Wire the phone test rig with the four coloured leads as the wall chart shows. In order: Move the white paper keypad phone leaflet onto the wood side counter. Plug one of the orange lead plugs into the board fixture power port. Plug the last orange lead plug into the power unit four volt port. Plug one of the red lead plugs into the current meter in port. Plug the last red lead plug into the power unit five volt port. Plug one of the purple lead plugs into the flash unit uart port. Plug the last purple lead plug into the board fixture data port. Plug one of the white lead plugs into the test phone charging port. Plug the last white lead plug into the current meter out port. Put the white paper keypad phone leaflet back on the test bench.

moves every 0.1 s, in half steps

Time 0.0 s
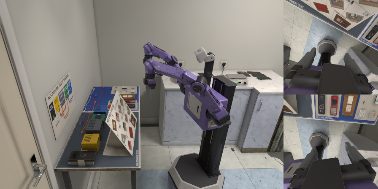C527 R514657664500600500473500596094e570645708 L514662572500600500473500596094e589629544

hold
R500496500 L500496500
R500490500e500490500 L500488500e500490500
R500478500e500478500 L500478500e500476500
R500464500e499466502 L500466500e501462498
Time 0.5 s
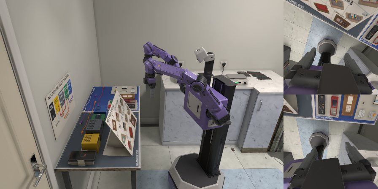C527 R513655664500600500472500596094e570643708 L514660572500600500473500596094e589628544

R503454499e500454500 L501454498e500454500
R503442499e503444497 L501442498e499452502
R501436498e505438493 L501436498e497452503
R500440500e502442494 L502440501e497452501
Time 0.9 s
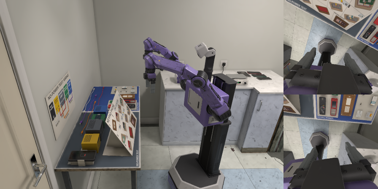C527 R514645664500600500473500596094e571634707 L514651572500600500473500596094e589620544

R500446500e501446498 L502448501e499452502
R500452500e499452502 L500454500e500450500
R500452500e499452502 L500452500e500450500
R500450500e500450500 L500450500e500450500
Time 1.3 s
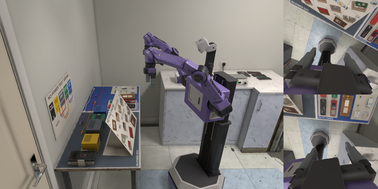C527 R514636664500600500473500596094e571625707 L514642572500600500473500596094e589611544

R500450500e500452500 L500450500e500450500
R501450498e500450500 L500450500e500450500
R501452498e499452502 L500452500e500450500
R500450500e500450500 L500450500e500450500
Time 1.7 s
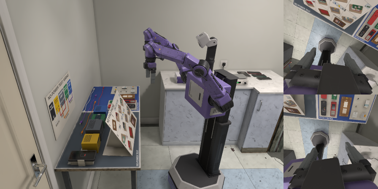C527 R514627664500600500472500596094e571616707 L514633572500600500473500596094e589602544

R500450500e500450500 L500450500e500450500
R502450501e500450500 L500448500e500450500
R502450501e499452502 L500450500e500450500
R500450500e500450500 L500450500e500450500
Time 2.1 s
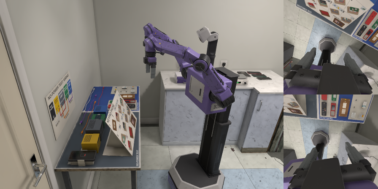C527 R514618664500600500473500596094e571607707 L514624572500600500473500596094e589593544

R500450500e500450500 L500452500e500450500
R500450500e500450500 L500452500e500450500
R501450498e500450500 L501450498e500450500
R501452498e499452502 L501452498e503448499
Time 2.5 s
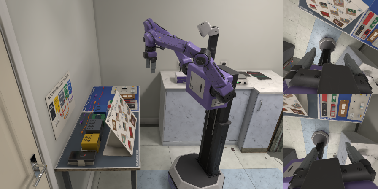C527 R514609664500600500472500596094e571598707 L514615572500600500473500596094e589584544

R500460500e495460507 L501460498e503446497
R500472500e495472507 L500472500e503458497
hold
R500496500 L500494500
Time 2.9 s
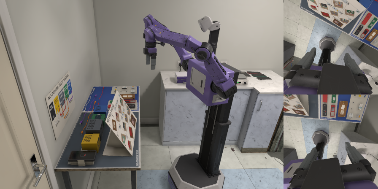C527 R514604664500600500473500596094e570592708 L514609572500600500473500596094e589576544

hold
hold
hold
R491510484496494499500 L512510479499494502500
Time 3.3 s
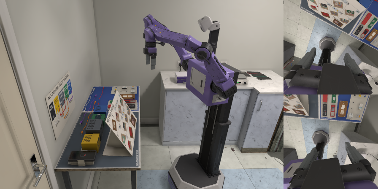C527 R514604664500600500472500596094e570592708 L514609572500600500472500596094e589576544

R478524465493488495500 L522524455499486502500
R463540443489480494500 L534540427499478504500
R454550425486476493500 L539550406499474504500
R449556416484472492500 L546556393498470506500
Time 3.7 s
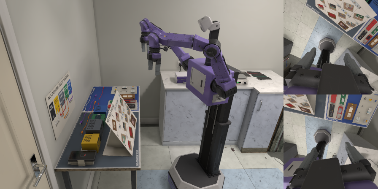C527 R507611654504600493461508592094e562596706 L520617559498600499460500592094e599570536

R447558416484472492500 L549558390496470505500e572472438
R446558418482472492500e440524460 L550558393496470505500e564486421
R450558419482472492500e443524457 L551558395496470505500e554500400
R456558425482470492500 L550558394496468505500e550516386
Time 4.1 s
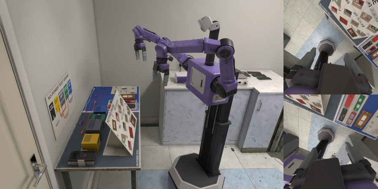C527 R498621640512598485447520582094e550601699 L528627540495600496443500582094e611567522

R465558437484470492500 L548558392496468505500e547528383
R480558459484472490500 L548558392496470505500e545540382
R494556481485472488500 L550558393495470502500e545552384
R510556501485472488500 L551556395495470502500e543564388
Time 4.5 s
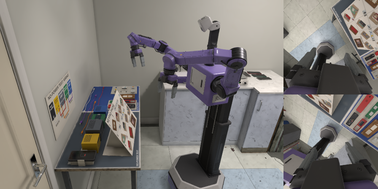C527 R494631632521596479436529571094e543607695 L536637523493600494430499572094e620573501

R519556513486472487500 L551556395493468502500e545576391
R523556519488472487500 L550558394493468502500e547588396
R523556519488472485500 L550560393493468502500e549602403
R524554517488472485500 L548560392495468502500e550612412
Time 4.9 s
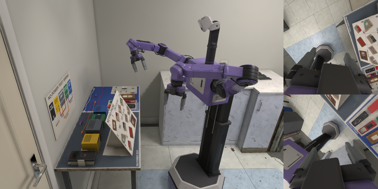C527 R498642636534591476427541554094e543613698 L546649502492599489417500555094e628589482

R523552519490472486500 L547556396495470502500e550620424
R520544515491476488500 L539546412495474502500e543606443
R514534513493482491500 L532536433496480501500e530586462
R510520508 L518520460496488501500e515552480
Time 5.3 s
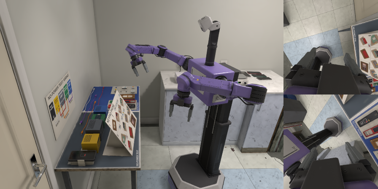C527 R502649638543587477423549541094e543618701 L552657487492599486409499542094e636608470

R504510506499496497500 L509508480496494499500
hold
R499500502
hold
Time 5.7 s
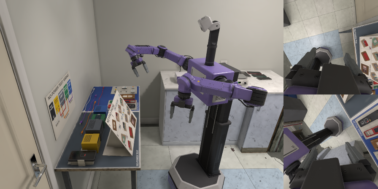C527 R502650639544587477423550540094e543619701 L553657486492598485409499541094e637611469

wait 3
L501498498
hold
hold
L500500500
hold
hold
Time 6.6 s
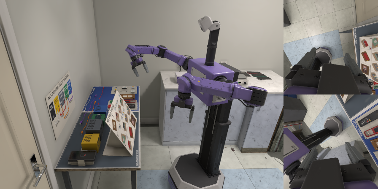C527 R502650638544587477423550540094e543618701 L553657486493599484409500541094e637611469

B503500503
B512500511
B524500523
L493504495 B537501535
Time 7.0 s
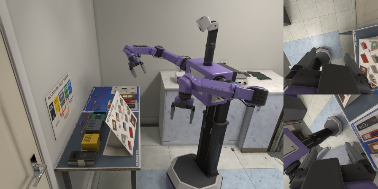C527 R495649631545587478421549537094e536618697 L553656481493598484407499537094e636611468

R488504492 L492506493 B548502546
R491504490 B556503554
L498504493 B561503558
B564503559
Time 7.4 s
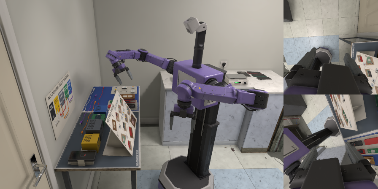C527 R468650599548587486417550524094e500618672 L549657460496599483402500521094e635612462

R503498499 B564504560
B561504558
B555503551
B547502542
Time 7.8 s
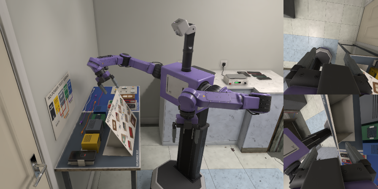C527 R446650562550587495414550509094e466618639 L550658439499599483400500504094e635612456

B536502534
B524501523
R507496509 L506494508 B511501509
R505496510 L501496509
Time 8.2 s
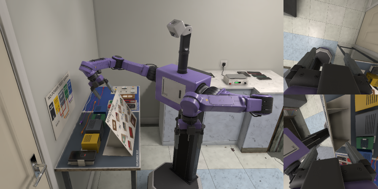C527 R441650549550587498413550505094e453618623 L552658432500599483400500499094e635612453

L501496509
hold
hold
hold
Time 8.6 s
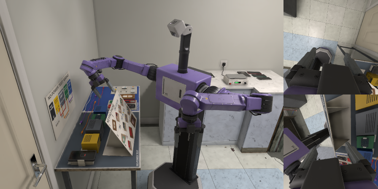C527 R441650550550587497413550505094e453618624 L552657433500598483400500499094e635611453

R508526494500500500460 B500500500
R518550496500500500460
R527572497500500500473
R529576495
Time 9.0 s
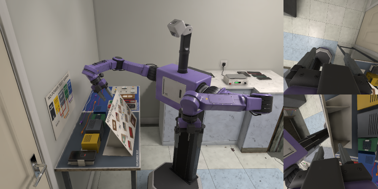C527 R445659549550587498413550505050e453621625 L552657433500598483400500499094e635611453

R534576495500498500500
R537570496
R537562498e500530513
R532552500
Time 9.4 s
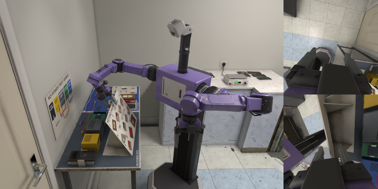C527 R450670549550587498413550504050e453626628 L552657433500599483400500499094e635611453

R521534501
hold
R503504499
hold
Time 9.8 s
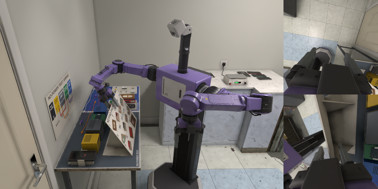C527 R453674549550587498413550504050e453629629 L552657433500598483400500499094e635611453

hold
R500500500500500500460
R500500500500500500460
R500500500500500500462
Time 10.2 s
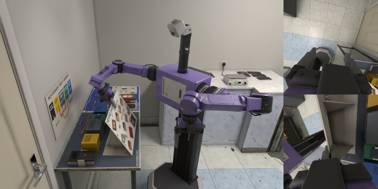C527 R453674548550587498413550504010e453629629 L552657433500598483400500499094e635611453

hold
hold
hold
R502478501
R506452500
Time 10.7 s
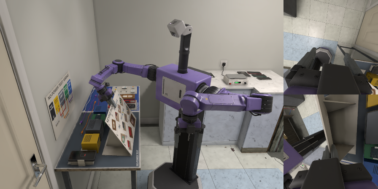C527 R453673549549587498413550504007e453628629 L551657433500599483400500499094e635611453

R511418500
R512396502
R504386514498494499500e506462500
R491390533498488499500e508464503
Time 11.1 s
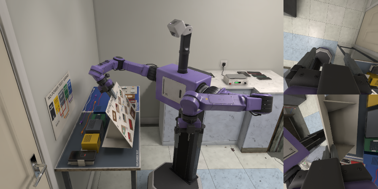C527 R454658549549587499413549504007e454622629 L552657433500598483400500499094e635611453

R468414556499476497500
R447442579499468497500
R432468593498462499500e518462521
R426484597498460499500e524454523
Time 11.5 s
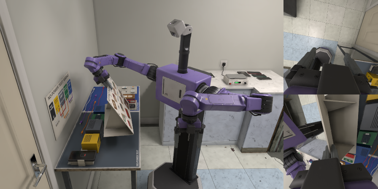C527 R445646564549587510415550485007e456616631 L551657433500599483400500499094e635611453

R423492598498458499500e528442518
R423494598498458499500e530434511
R421494599500458500500e532430500
R422494602500460500500e529436495
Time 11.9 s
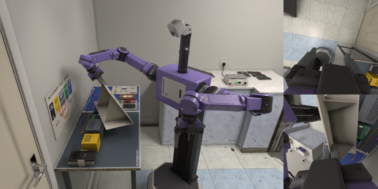C527 R431645581545587521422550463007e461605633 L552657433500598483400500499094e635611453

R423494600500460500500e524450491
R427494595502462501500e516466491
R438496580502468501500e510478491
R453496562502476501500e505488493
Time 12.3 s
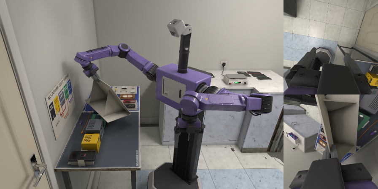C527 R419644597539587531432550447007e464599632 L551657433500598483400500499094e635611453

R473496535500486500500e502494494
hold
R499498504
hold
R502500501503500499500
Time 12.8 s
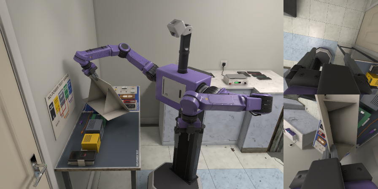C527 R417644600538587532434549444007e464598632 L552657433500598483400500499094e635611453

hold
R500498500
hold
hold
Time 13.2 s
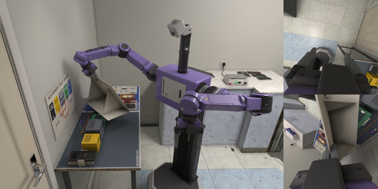C527 R417644600538587533434550444007e464598631 L551657433500598483400500499094e635611453

hold
B494500506
B483500516
B471499528
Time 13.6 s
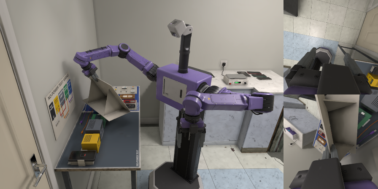C527 R418645598538586534436551443007e466598631 L557658434501599483400500496094e639611456

R511492504500498500500 B460499539
L513496505 B450498548
R508494501 B442497555
L505498504 B438496560
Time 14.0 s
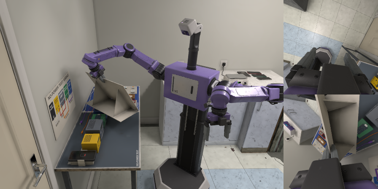C527 R433644590531586539445550433007e473598630 L595657449503599483402500481094e669611480

L503498503 B435496560
B435496559
B437496558
B442497554
